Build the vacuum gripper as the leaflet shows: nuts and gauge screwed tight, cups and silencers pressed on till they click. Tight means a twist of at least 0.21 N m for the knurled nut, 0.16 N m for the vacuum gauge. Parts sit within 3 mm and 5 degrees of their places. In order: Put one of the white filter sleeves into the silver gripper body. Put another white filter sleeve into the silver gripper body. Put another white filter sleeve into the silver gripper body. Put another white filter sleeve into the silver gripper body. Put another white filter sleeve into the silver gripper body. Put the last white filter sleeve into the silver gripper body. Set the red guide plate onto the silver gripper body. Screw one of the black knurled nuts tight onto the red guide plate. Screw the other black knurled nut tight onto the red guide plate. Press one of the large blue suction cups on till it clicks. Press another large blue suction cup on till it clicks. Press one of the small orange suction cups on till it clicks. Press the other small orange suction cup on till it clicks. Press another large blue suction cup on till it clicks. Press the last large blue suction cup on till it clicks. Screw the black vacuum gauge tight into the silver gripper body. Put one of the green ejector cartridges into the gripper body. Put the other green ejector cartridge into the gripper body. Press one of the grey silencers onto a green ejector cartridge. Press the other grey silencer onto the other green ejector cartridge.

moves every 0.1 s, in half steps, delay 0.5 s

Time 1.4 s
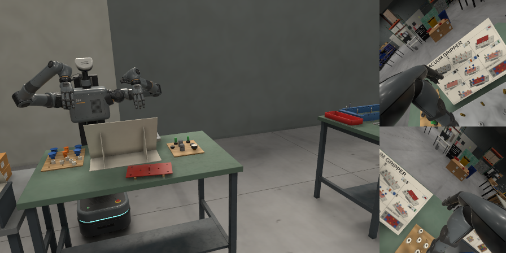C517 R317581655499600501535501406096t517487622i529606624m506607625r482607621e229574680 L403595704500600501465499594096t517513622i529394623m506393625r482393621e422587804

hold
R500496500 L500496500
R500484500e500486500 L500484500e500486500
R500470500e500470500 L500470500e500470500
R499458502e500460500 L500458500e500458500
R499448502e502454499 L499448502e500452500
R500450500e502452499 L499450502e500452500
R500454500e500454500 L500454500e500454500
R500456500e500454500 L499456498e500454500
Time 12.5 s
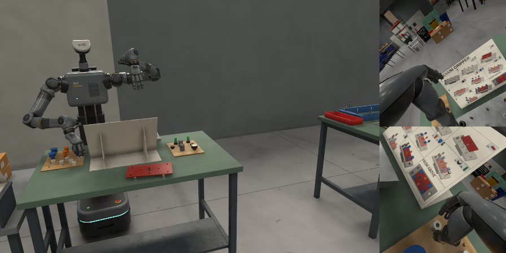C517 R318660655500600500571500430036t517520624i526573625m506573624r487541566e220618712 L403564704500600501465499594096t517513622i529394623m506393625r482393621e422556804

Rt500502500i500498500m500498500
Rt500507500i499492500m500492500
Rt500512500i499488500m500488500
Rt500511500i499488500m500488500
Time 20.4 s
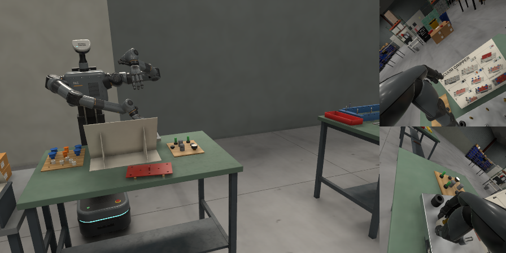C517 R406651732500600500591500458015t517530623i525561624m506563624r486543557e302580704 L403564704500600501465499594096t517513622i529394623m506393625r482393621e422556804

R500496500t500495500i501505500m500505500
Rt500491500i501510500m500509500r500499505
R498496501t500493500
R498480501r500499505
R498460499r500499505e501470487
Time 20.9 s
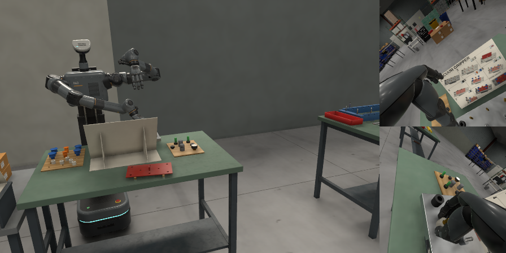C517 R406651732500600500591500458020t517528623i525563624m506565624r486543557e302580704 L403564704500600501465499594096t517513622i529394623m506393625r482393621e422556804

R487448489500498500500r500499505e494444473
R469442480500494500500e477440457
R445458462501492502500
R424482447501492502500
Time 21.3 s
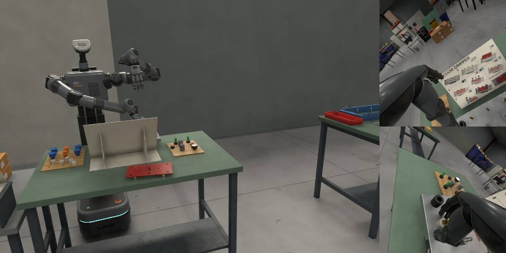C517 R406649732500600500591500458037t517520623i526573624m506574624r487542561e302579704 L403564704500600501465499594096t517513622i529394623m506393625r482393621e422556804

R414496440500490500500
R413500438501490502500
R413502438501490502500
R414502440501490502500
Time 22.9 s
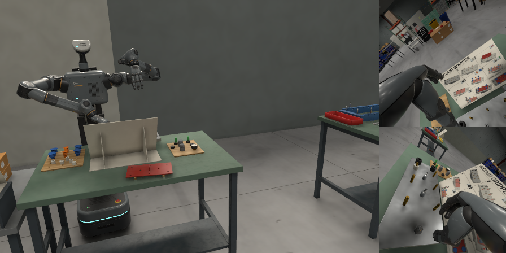C517 R346640689500600500598500481038t517520623i526574624m506574624r487541566e241560676 L403564704500600501465499594096t517513622i529394623m506393625r482393621e422556804

R421524442501490502500e491442511
R424524445500492500500e521428507
R432522451500492500500e559412502
R441516453500494500500e569426501
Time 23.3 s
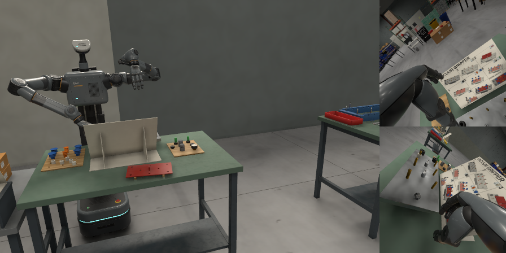C517 R326646674500600500600500490038t517520623i526574624m506574624r487541566e224553680 L403564704500600501465499594096t517513622i529394623m506393625r482393621e422556804

R448514457499494502500e529474500
R453520466e489512499
R458528479501496502500e476530496
R476530488e484534494
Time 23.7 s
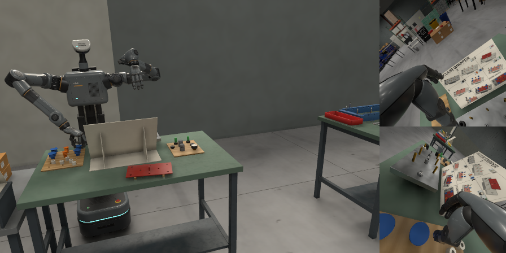C517 R311651664500600500600500496038t517520623i526574624m506574624r487541566e224543682 L403564704500600501465499594096t517513622i529394623m506393625r482393621e422556804

R491524496e493524496
Re498510499
hold
hold
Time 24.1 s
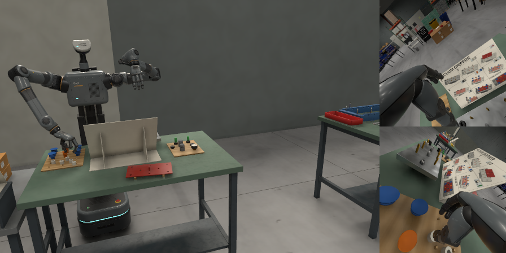C517 R300654655499600500600501500038t517520623i526574624m506574624r487541566e230535682 L403564704500600501465499594096t517513622i529394623m506393625r482393621e422556804

hold
R494514495
R492526494
R495530497
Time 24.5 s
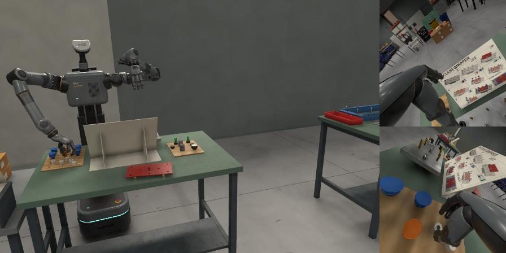C517 R299658654499600500600501501038t517520623i526574624m506574624r487541566e228540681 L403564704500600501465499594096t517513622i529394623m506393625r482393621e422556804

R499524498
R500514500
hold
hold
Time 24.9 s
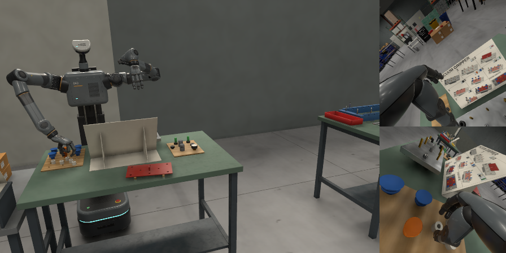C517 R298660654499600500600501501038t517520623i526574624m506574624r487541566e228541681 L403564704500600501465499594096t517513622i529394623m506393625r482393621e422556804

Rt500502500i500498500m500498500
Rt500508500i499493500m500492500
Rt500511500i499489500m500489500
Rt500511500i499489500m500489500
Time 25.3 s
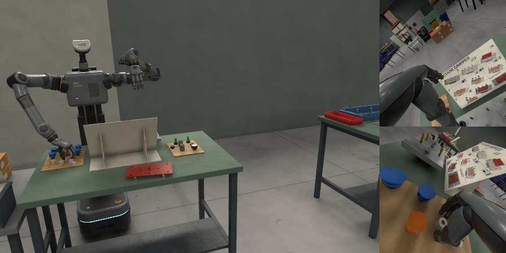C517 R297664653499600500600501501038t517520623i526574624m506574624r487541566e228546680 L403564704500600501465499594096t517513622i529394623m506393625r482393621e422556804

Rt500499500i500501500m500501500
Rt500503499i500500499m500499499r500500499
Rt501507498i500498499m500498499r500500497
Rt501512498i499494499m500493499
Rr500500497
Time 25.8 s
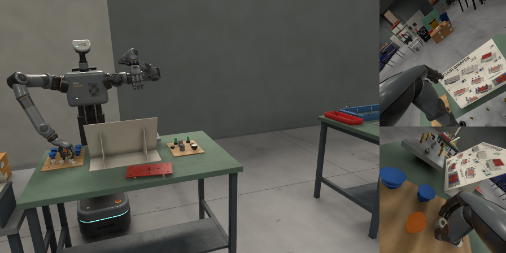C517 R297664653500600500600500501022t517528623i525566624m506566624r487541566e228546680 L403564704500600501465499594096t517513622i529394623m506393625r482393621e422556804

Ri500495499m500495498r500500497
Rt501510497i500494499m500494498
Rr500500497
Rr500500497
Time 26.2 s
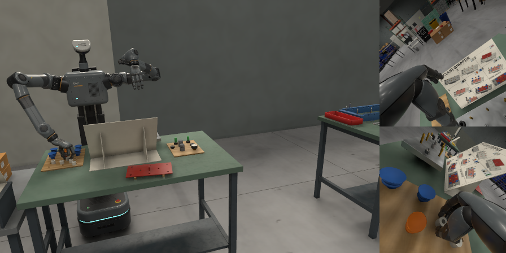C517 R297664653500600500600500501017t517531623i525565624m506565624r487541565e228546680 L403564704500600501465499594096t517513622i529394623m506393625r482393621e422556804

hold
Rr500501497
R498498501
R501480502
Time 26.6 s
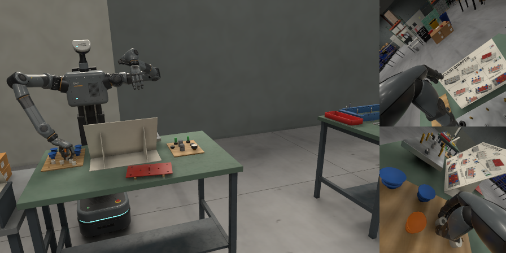C517 R297664653500600500600500501016t517531623i525564624m506564624r487541561e228546680 L403564704500600501465499594096t517513622i529394623m506393625r482393621e422556804

R507458504r500501499
R529448514502502499500
R555448526502504499500
R577456536500504500500
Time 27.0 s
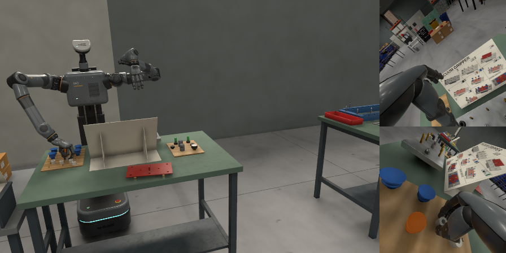C517 R297664653500600500600500501016t517531623i525563625m506563624r487541558e228546680 L403564704500600501465499594096t517513622i529394623m506393625r482393621e422556804

R587466542500506500500
R591472542500506500500t500508498i500495499m500495498
R591472542500506500500t500507499i500496499m500496499
R594472544500506500500
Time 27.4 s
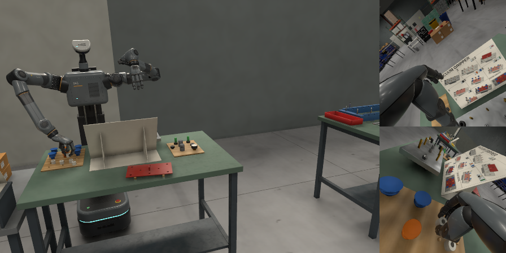C517 R301655655500600500600500500016t517531623i525563625m506563624r486542556e229538682 L403564704500600501465499594096t517513622i529394623m506393625r482393621e422556804

R592474544499506498500i500497499
R592474544499506498500t501508498
R593474542499506498500t501509497i500496499m500495498
R593472542500506500500t501507498i500497499m500496498e567504495
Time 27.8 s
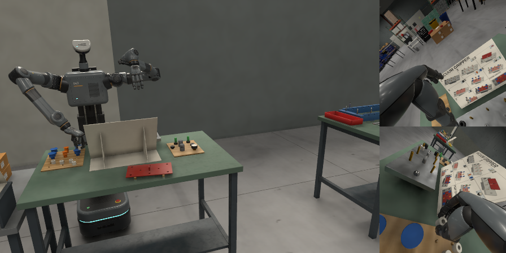C517 R318649663500600500600500496016t517531623i525563625m506563624r486542556e233538681 L403564704500600501465499594096t517513622i529394623m506393625r482393621e422556804

R591474542500506500500t501508498m500495498e571496500
R594474546499506498500t501509498i500496499e578504504
R594478544499506498500t501510497
R594486544499506498500i500495499m500494498
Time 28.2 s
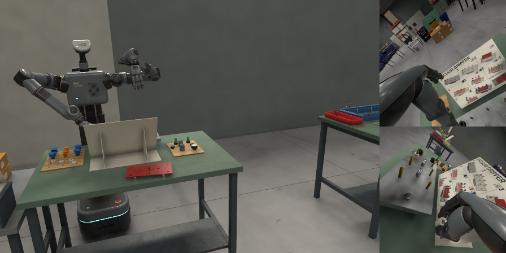C517 R338643673500600500600500492016t516530624i525563625m506564625r486542556e242542678 L403564704500600501465499594096t517513622i529394623m506393625r482393621e422556804

R594496544500506500500t501511497
R594500546500506500500t501510497e586518525
R596498545499506498500e584516532
R594500544499506498500e584520538
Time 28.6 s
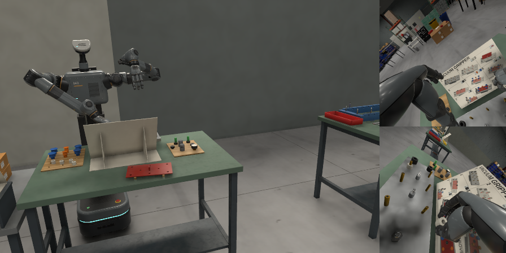C517 R358638682500600500599500487016t516531623i525563624m506563624r486542556e258542678 L403564704500600501465499594096t517513622i529394623m506393625r482393621e422556804

R591500542499506498500e579522544
R586500540499506498500e574524547
R579500536499506498500e566522550
R564500527
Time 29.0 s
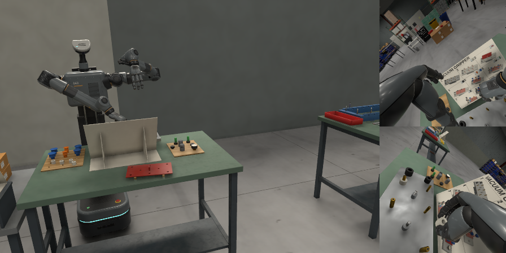C517 R382636693499600500598501482016t516531623i525563625m506563625r486542556e281546685 L403564704500600501465499594096t517513622i529394623m506393625r482393621e422556804

R552502522499502498500e539536533
R539508514499504498500e523542521
R526514509e513542517
Rt501508498i500496499e508526506
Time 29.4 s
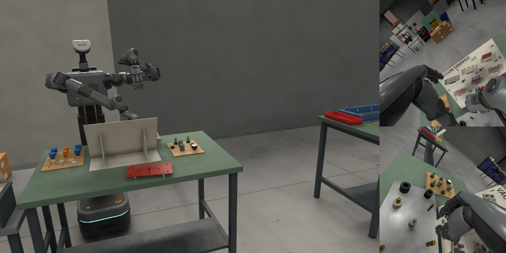C517 R401636703500600501597500477016t516531623i525563625m506563625r486542556e298550695 L403564704500600501465499594096t517513622i529394623m506393625r482393621e422556804

R504502501t501506498i500497499m500495498
hold
hold
hold
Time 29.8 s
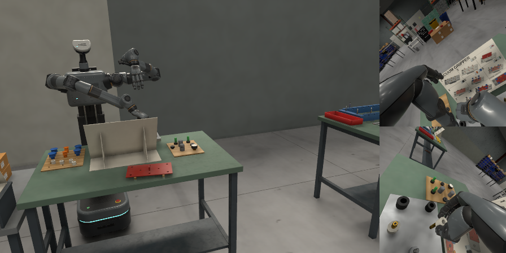C517 R411637707500600501597500475015t516531623i525563625m506564625r486542556e303556700 L403564704500600501465499594096t517513622i529394623m506393625r482393621e422556804

R497500497
R494500493e491512490
R494504495e491522490
R497508497e494520495
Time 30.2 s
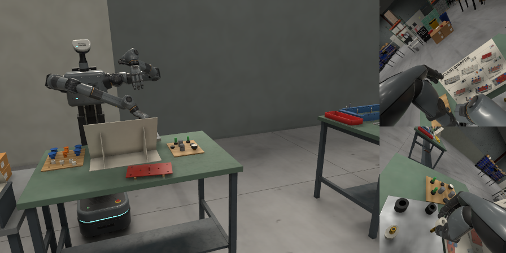C517 R413638708500600500597500475016t517530623i525562624m506563624r486542556e304559702 L403564704500600501465499594096t517513622i529394623m506393625r482393621e422556804

R499510498
R500512500
R501512502
R500510500e498516501
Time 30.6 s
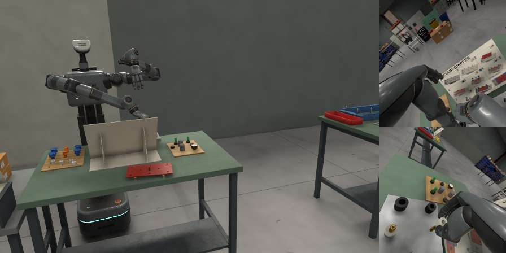C517 R412639707500600500597500475016t517530623i525562624m506563624r486542556e303562700 L403564704500600501465499594096t517513622i529394623m506393625r482393621e422556804

R499510498e496524499
R498510499e498524499
R500510500
R500512500
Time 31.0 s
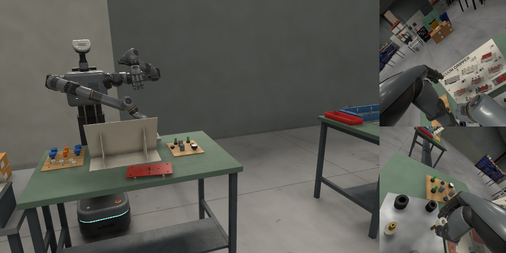C517 R412641707500600500597500475016t517530623i525562624m506563624r486542556e303564700 L403564704500600501465499594096t517513622i529394623m506393625r482393621e422556804

R500512500
R500512500
R499510498
R499510498
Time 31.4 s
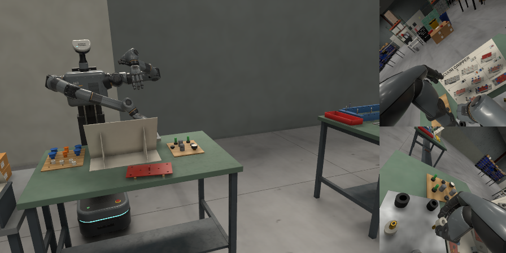C517 R412643707500600500597500475016t517530623i525562624m506563624r486542556e302568700 L403564704500600501465499594096t517513622i529394623m506393625r482393621e422556804

R499510498
R500512500
R500512500
R499512498
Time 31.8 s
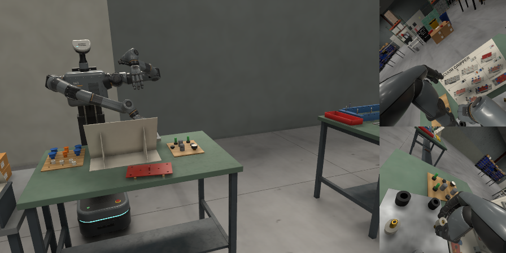C517 R412646707500600501597500475016t517530623i525562624m506563624r486542556e302570701 L403564704500600501465499594096t517513622i529394623m506393625r482393621e422556804

R498510499
R498510501
R500512500
R499512498
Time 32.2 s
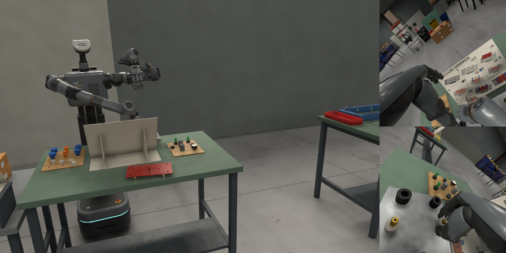C517 R412648707501600500597500475016t517530623i525562624m506563624r486542556e303572702 L403564704500600501465499594096t517513622i529394623m506393625r482393621e422556804

hold
R500498500t500509498
hold
hold
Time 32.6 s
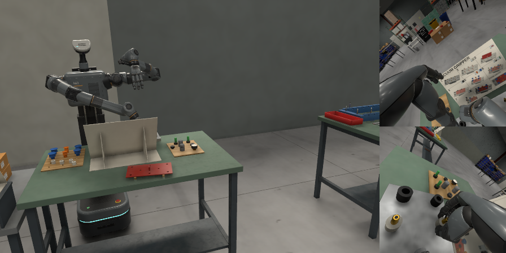C517 R412651707501600500597500475016t517530623i525562624m506563624r486542556e303573702 L403564704500600501465499594096t517513622i529394623m506393625r482393621e422556804

hold
hold
hold
R499500498t500504499i500499499m500498499
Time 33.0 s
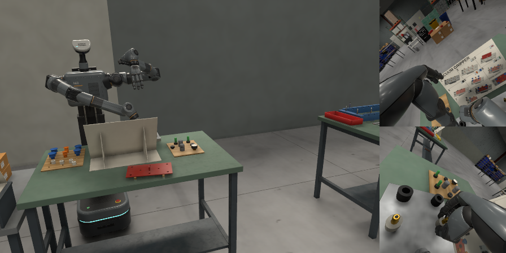C517 R412651707501600500597500475016t517530623i525562624m506563624r486542556e303573702 L403564704500600501465499594096t517513622i529394623m506393625r482393621e422556804

R499498498t500499500i500499500m500499500
Ri500501500m500501500
R499496498t500498500i500502500m500502500
Rt500498500i500503500m500503500
R500496500t500497500i500503500m500503500
R499496502t500492500i501509500m500509500r500499504
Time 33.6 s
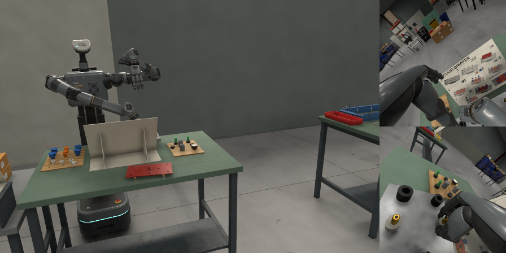C517 R412651707501600500597500475016t517530623i525562624m506563624r486542556e303573702 L403564704500600501465499594096t517513622i529394623m506393625r482393621e422556804

R499494502r500498506
R501476502i501507500r500497507
R498458499r500499506
R476448488500504500500r500500504
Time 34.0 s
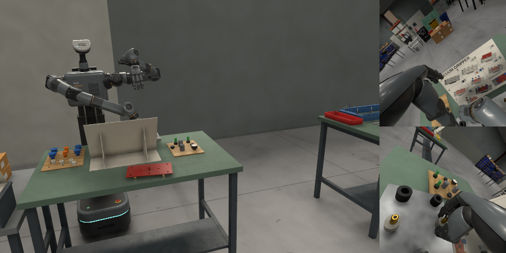C517 R412650707501600500597500475020t517528623i525564624m506565624r486542556e303573702 L403564704500600501465499594096t517513622i529394623m506393625r482393621e422556804

R452448477500508500500r500501503
R427466465500512500500e437464441
R411488457501516502500r500500501
R403498451501516502500
